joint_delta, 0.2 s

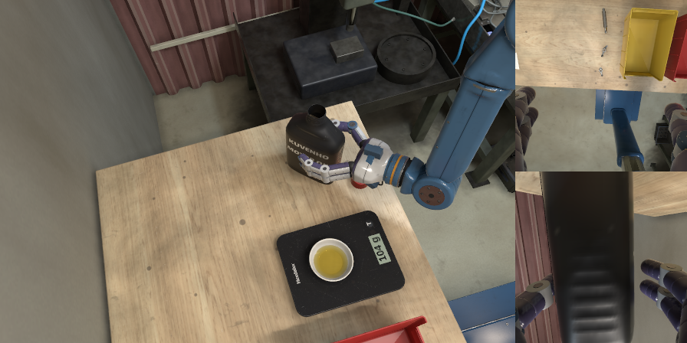R joints 120 49 113 4 85 -111, 546 -560 124, 69 -70 -16, 71 70 0, 80, tips 0 -49 145, 12 48 146, -12 48 146. L joints 162 0 73 0 -87 90, 548 225 459, 0 0 -100, 0 -100 0, 126, tips 0 75 145, 12 -74 147, -12 -74 147. Torso joints 824. Camera 716 -167 838, -5 -46 -89, -96 26 -8

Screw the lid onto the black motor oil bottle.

R500500500500500500499t500500500i500500500m500499500
